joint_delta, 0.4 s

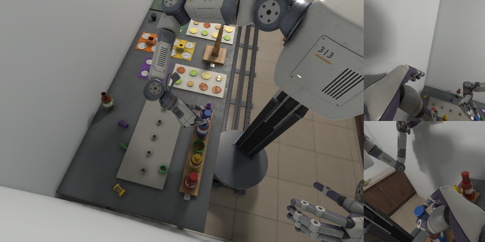R joints 23 70 -51 103 136 -71 -34, 301 -225 183, -74 45 -50, 52 86 1, 12, tips 15 27 124, 15 63 125, 7 45 63, -10 42 56, -22 42 51. L joints 15 24 8 131 85 -75 24, 424 113 414, -9 -85 -52, -85 34 -41, 96, tips 15 11 123, 21 -104 125, 4 -104 125, -13 -105 122, -28 -103 103. Torso joints 852. Base. Camera 662 -72 860, -37 -27 -89, -67 74 5

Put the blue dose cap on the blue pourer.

R501498496499490503509488t501515496i502486496m500500500r500500500l500500500 L500500500499500500500500t500500500i500500500m500500500l500500500 B500500500
